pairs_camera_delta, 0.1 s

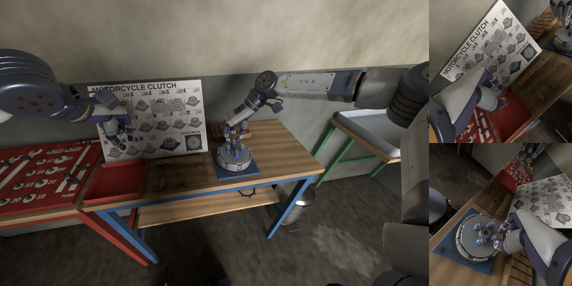R 75 -15 580, 0 76 65, -98 12 -15, 9, tips 15 30 124, 15 63 125, 7 44 70, -10 41 63, -22 39 56. L -252 -5 425, 0 76 66, -9 65 -75, 11, tips 15 -28 124, 15 -66 126, 7 -43 74, -10 -40 66, -22 -39 59. Base. Camera 1307, 0 -76 -65

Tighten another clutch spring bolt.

R: position x=+0 y=+1 z=+1 rotation rx=+0.5 ry=-10.2 rz=-8.8 thumb thumb_x=+0 thumb_y=+0 thumb_z=+0 index index_x=+0 index_y=+0 index_z=+0 middle middle_x=+0 middle_y=+0 middle_z=+2 ring ring_x=+0 ring_y=+0 ring_z=+2 little little_x=+1 little_y=+0 little_z=+2 | L: position x=+0 y=+0 z=+0 grip=+1 thumb thumb_x=+0 thumb_y=+0 thumb_z=+0 index index_x=+0 index_y=+0 index_z=+0 middle middle_x=+0 middle_y=+0 middle_z=+0 ring ring_x=+0 ring_y=+0 ring_z=+0 little little_x=+1 little_y=+0 little_z=+0
